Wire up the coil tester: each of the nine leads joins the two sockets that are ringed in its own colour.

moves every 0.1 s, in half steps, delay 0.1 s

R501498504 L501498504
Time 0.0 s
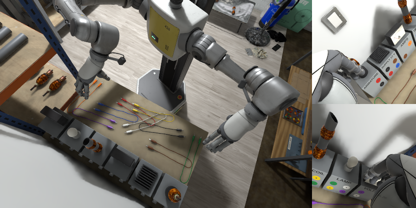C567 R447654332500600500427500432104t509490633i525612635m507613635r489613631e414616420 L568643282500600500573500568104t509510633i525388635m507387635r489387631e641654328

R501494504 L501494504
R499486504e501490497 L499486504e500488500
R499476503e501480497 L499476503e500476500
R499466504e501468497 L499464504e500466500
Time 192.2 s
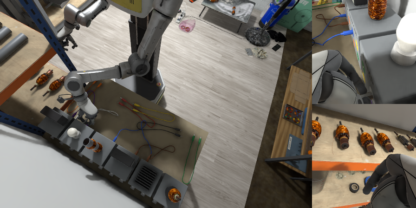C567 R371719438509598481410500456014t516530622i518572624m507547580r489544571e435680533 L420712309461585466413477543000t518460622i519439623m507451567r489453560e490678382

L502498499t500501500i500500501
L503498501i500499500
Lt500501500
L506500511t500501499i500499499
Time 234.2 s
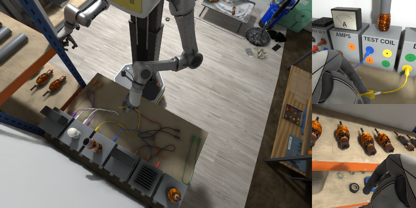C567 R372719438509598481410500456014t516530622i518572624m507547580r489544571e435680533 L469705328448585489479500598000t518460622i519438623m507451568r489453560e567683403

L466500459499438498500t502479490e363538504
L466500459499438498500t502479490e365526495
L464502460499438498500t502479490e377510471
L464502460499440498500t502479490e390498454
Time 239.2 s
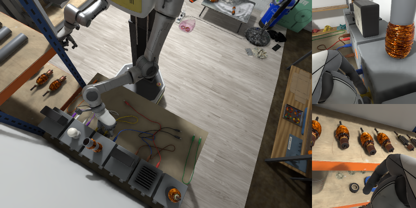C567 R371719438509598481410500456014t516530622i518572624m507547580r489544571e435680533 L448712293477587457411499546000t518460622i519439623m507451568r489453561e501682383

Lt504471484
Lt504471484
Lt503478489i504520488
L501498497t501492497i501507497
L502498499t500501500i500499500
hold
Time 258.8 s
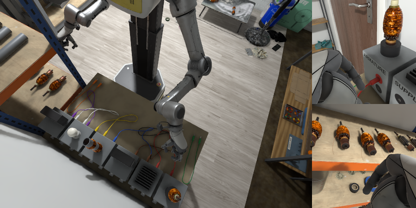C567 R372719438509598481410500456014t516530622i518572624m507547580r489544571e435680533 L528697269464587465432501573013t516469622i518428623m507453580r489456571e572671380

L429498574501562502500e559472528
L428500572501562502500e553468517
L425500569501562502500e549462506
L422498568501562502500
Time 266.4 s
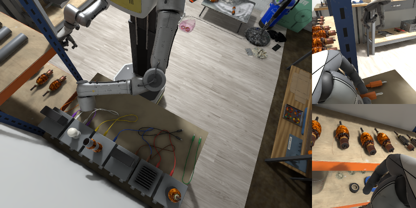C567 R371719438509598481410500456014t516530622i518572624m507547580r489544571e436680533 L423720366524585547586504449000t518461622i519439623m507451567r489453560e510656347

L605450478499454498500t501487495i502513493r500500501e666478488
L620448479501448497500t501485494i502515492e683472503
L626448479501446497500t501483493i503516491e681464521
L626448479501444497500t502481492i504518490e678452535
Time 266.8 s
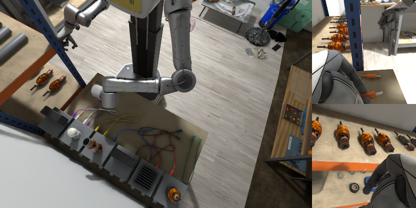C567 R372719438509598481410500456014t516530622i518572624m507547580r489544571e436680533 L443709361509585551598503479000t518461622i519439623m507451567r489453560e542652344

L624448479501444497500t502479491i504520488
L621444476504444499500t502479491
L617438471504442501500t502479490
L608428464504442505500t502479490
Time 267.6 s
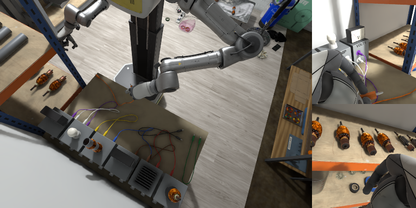C567 R372719438509598481410500456014t516530622i518572624m507547580r489544571e435680533 L485681345463583542582507557000t518461622i520440623m507451567r489453560e601620367

L556414455496452514500t502479490
L554412455495450515500t502479490e550514599
L558408450493448515500t502479490e541558611
L564404448490444514500t502479490e528580609
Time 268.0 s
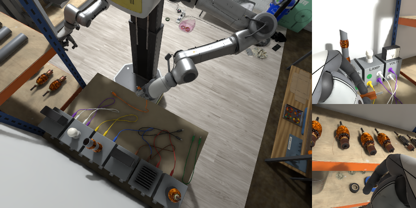C567 R372719438509598481410500456014t516530622i518572624m507547580r489544571e435680533 L495663334444579524557516581000t518461622i520440623m507451567r489453560e613611383

L566406447489442510500t502479490e511584590
L555420446490442508500t502479490e500564555
L541444447491442505500t502479490e497526516
L521484450494442502500t502479490e488526485
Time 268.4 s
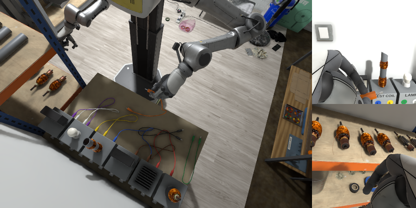C567 R372719438509598481410500456014t516530622i518572624m507547580r489544571e435680533 L507645323435576495521525595000t518461622i520440623m507451567r489453560e616624400

L500522453500442500500t502479490e466558457
L480562456506440498500t502479490e436606438
L466590457511442496500t502479490
L454606461514444497500t502479490
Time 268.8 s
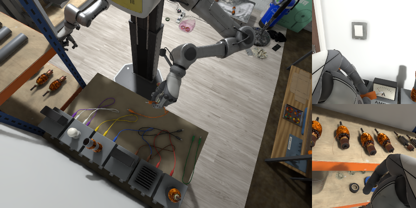C567 R372719438509598481410500456014t516530622i518572624m507547580r489544571e435680533 L507652312443576470482523596000t518461622i520440623m507451567r489453560e610635393

L449612463516444498500t502479490
L447616466516444498500t502479490e359622455
L449616465516444498500t502479490e358602464
L449616465517444500500t502479490e357586474
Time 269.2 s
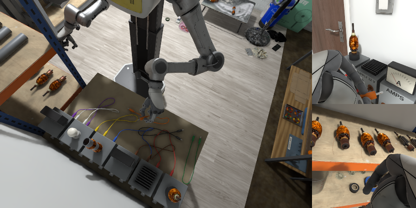C567 R372719438509598481410500456014t516530622i518572624m507547580r489544571e435680533 L498675303457580459446513583000t518461622i520440623m507451567r489453560e585663382

L449614463518444502500t502479490e358572482
L453608464517450505500t502479490e368554487
L457600462512456504500t502479490e381538489
L463584460508466504500t502479490e404522485
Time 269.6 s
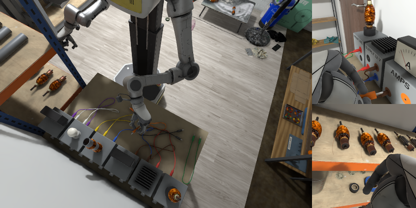C567 R372719438509598481410500456014t516530622i518572624m507547580r489544571e435680533 L488698295470584455419503559000t518461622i520440623m507451567r489453560e557678378

L469566460505478502500t502479490e428508481
L477546464503490501500t502479490
L484530472503496501500t502479490
L492516484t502479490
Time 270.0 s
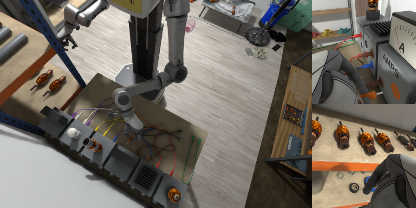C567 R371719438509598481410500456014t516530622i518572624m507547580r489544571e436680533 L482711287476586454412500547000t518461622i520440623m507451567r489453560e541680375

L497506492t502479490
L499502498t502484494i502515492r500500499
Lt501489496i501510495m500500499
L501498502t501491497i500509496
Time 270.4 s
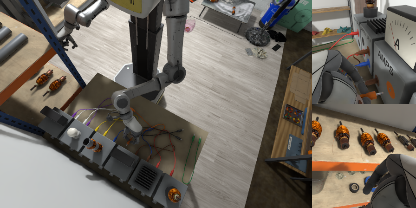C567 R372719438509598481410500456014t516530622i518572624m507547580r489544571e436680533 L481713285476586455412500547000t518461622i522440623m507451567r489453560e538680374

hold
Lm500500501
hold
hold
L499496498502498499500
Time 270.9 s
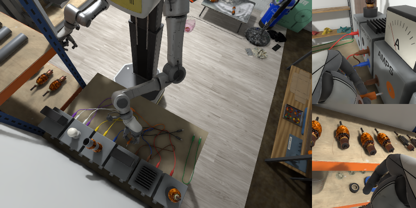C567 R372719438509598481410500456014t516530622i518572624m507547580r489544571e435680533 L481713285476586455412500547000t518461622i519439623m507451567r489453560e538680374

L497496492503498497500
L495494491505498496500
L495494491505498496500
L497496492
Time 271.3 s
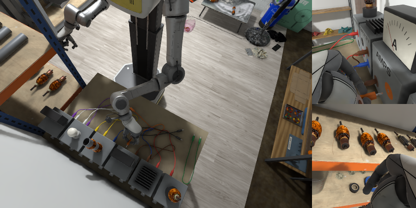C567 R372719438509598481410500456014t516530622i518572624m507547580r489544571e435680533 L481712284478587456411500546000t518461622i519439623m507451568r489453560e536679373

L498498494
L496496495
L496496495
L496498495
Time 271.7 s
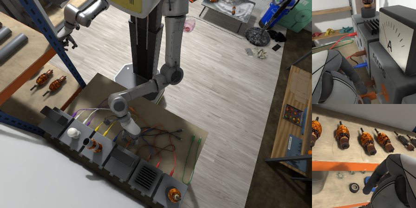C567 R372719438509598481410500456014t516530622i518572624m507547580r489544571e436680533 L480712282479588457411500545000t518461622i519439623m507451568r489453560e534679371

L499498496
L499498498
hold
hold
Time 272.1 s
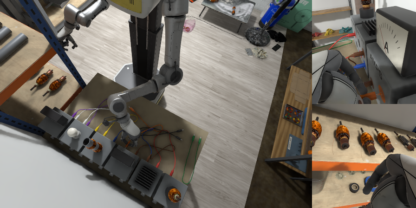C567 R372719438509598481410500456014t516530622i518572624m507547580r489544571e436680533 L479712281479588457411500545000t518461622i519439623m507451568r489453560e534678370

L499498498t501487495i502512493r500500501
L498498494t501486495i502513493
L495498493t501483493i503516491
L495500491t502480491i504518489
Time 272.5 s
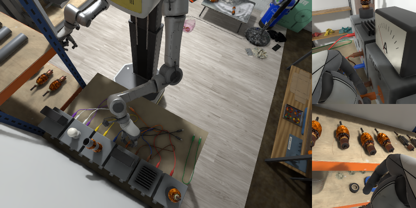C567 R372719438509598481410500456014t516530622i518572624m507547580r489544571e435680533 L479712280479588457411500545000t518461622i519440623m507451568r489453560e533678370

L494500489t502477490i504521487
L493498487t503475488i504523485
L490496484t503472486i505525483
L489498481t503470485i505526482
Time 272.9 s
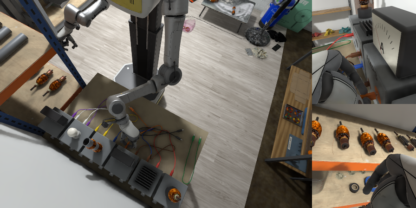C567 R372719438509598481410500456014t516530622i518572624m507547580r489544571e435680533 L478712279479588458411500545000t518461622i519440623m507451568r489453560e532678369

Lt504470485
Lt504470485
Lt504470485i506525482
Lt504470485
Lt502477490i504520488
L498498494t501492498i502507497e502494493
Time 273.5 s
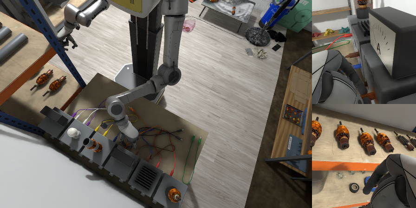C567 R372719438509598481410500456014t516530622i518572624m507547580r489544571e435680533 L478712278479588457411500545000t518462622i519441622m507451568r489453560e531677368

L500498500t500501500i500500501
L500498500i500499500
L501500502t500501500
Lt500501500i500499499
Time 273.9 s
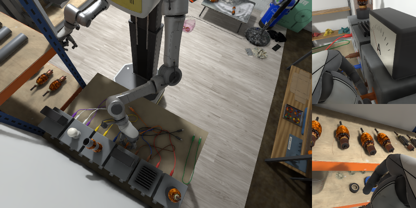C567 R372719438509598481410500456014t516530622i518572624m507547580r489544571e435680533 L478712278479588457411500545002t517463622i519439623m507451568r489453560e532677368

Lt500503500i500497500
Lt499507500i499491500m500501504r500501503
L501494504t499508500i498489500m500502507r500501506
L505482509t499504500i498493500m500502508r500501506
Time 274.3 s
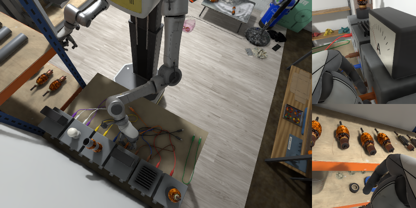C567 R372719438509598481410500456014t516530622i518572624m507547580r489544571e436680533 L478712278479588457411500545007t517466622i519435623m507452568r489454561e532677368

L510468516i499498501m500501507r500501506
L516450528t500499500m500500505r500502505
L521440541500502500500m500499504
L527444552498518501500r500501502e562502518
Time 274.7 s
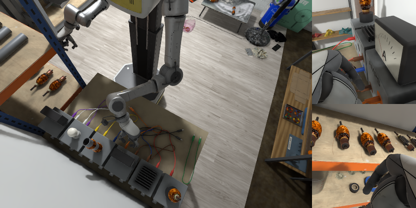C567 R372719438509598481410500456014t516530622i518572624m507547580r489544571e436680533 L479706281479588457411500545013t516471622i518428624m507454578r489456569e534677369

L529458558496536501500r500500501e594500526
L528476556496550501500e614492534
L524488551497556503500e618484539
L520496544496560506500e622470538
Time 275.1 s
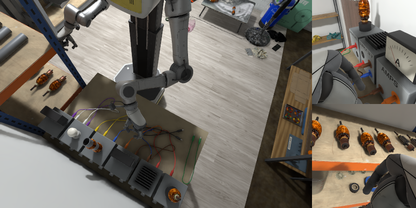C567 R372719438509598481410500456014t516530622i518572624m507547580r489544571e435680533 L484698292469587461422501563013t516470622i518429624m507453580r489456571e551678375

L517500543496562506500e621460536
L515502543498562507500e617450531
L515506543498562507500e609440527
L517512541498562507500e603432521
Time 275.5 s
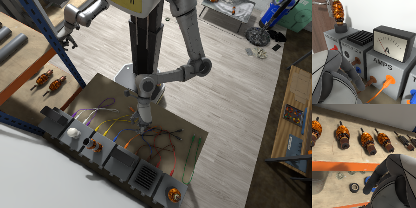C567 R372719438509598481410500456014t516530622i518572624m507547580r489544571e435680533 L487697301453585476455501589013t516470622i518429624m507453580r489456571e574670381

L516516539498562507500e591424512
L514522540501562508500e579418502
L514526540501562508500e566414487
L514532540501562508500e551408471
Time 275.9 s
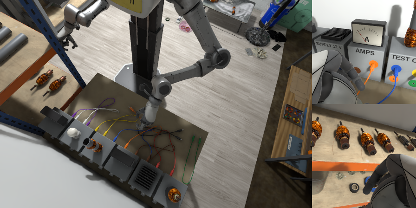C567 R372719438509598481410500456014t516530622i518572624m507547580r489544571e435680533 L490701310444583497496501600013t516470622i518429624m507453580r489456571e592656384

L512534540503562508500
L511532538503560508500
L510534535502556506500
L509538531504548505500
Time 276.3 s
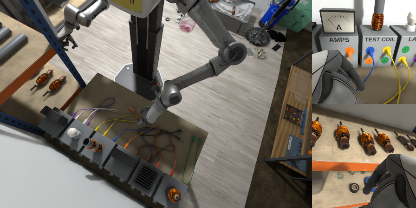C567 R372719438509598481410500456014t516530622i518572624m507547580r489544571e435680533 L492708319444580523539501592013t516470622i518429624m507453580r489456571e599638375

L506542528503538503500
L501540521503522501500
L496532514500510500500
L494518508500504500500
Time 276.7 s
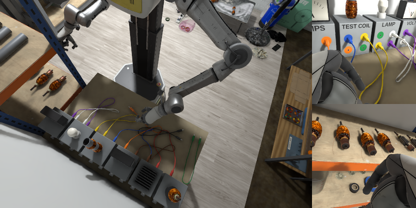C567 R372719438509598481410500456014t516530622i518572624m507547580r489544571e435680533 L493716325450578538561500579013t516470622i518429624m507453580r489456571e594626362

hold
hold
L499498503
L497498503t500498500i500502500
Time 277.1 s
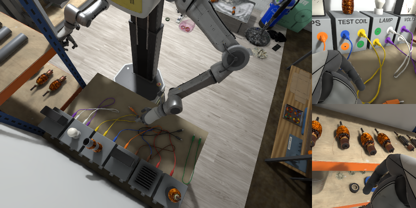C567 R372719438509598481410500456014t516530622i518572624m507547580r489544571e435680533 L492719326451578539563500578013t516470622i518429624m507453580r489456571e593628361

L489500510500502500500t501495500i501505500
L480504520500504500500t500493498i501508497m500500499r500500499
L464510530500506500500t500499500i500501500m499500500r500500501
L456514537499506498500t500498499i500503499r500500501
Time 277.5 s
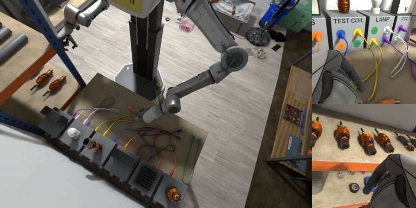C567 R372719438509598481410500456014t516530622i518572624m507547580r489544571e435680533 L490720328452578540564500577005t517465621i519434623m507453579r489456571e592629360

L452518538499506498500t501490498i502509497m500500498r500500498
L459522534500506500500t500500501i500500501m500500501r500500499
L474528522r500501500
L488528513m500500502r500500501
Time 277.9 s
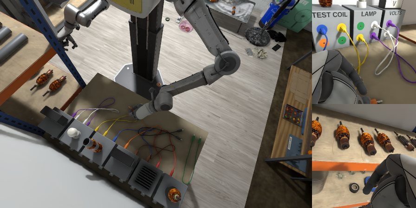C567 R372719438509598481410500456014t516530622i518572624m507547580r489544571e435680533 L481724335454578542568500574000t518461621i519437623m507453579r489456570e589636361

L496526506i499498500r500500501
L499522503
L501512502
hold
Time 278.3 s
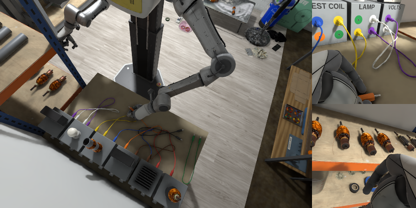C567 R372719438509598481410500456014t516530622i518572624m507547580r489544571e435680533 L480730336453578543568500574006t517465622i518434623m507453580r489457571e586641362

L499500503
hold
Lt500498500i500501500
Lt501495500i501504500
hold
Lt501495500i501505500
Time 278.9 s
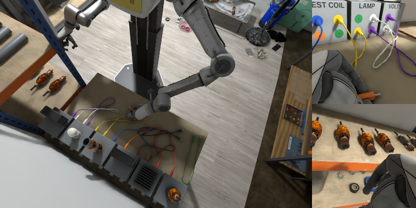C567 R372719438509598481410500456014t516530622i518572624m507547580r489544571e435680533 L480730336454578543568500574004t517464622i519435624m507453580r489457571e586642362

Lt500497499i500503499
Lt501489496i502511494m500500497r500500498
Lt502482492i503518489r500500497
Lt501484494i502515492m500500496r500500497
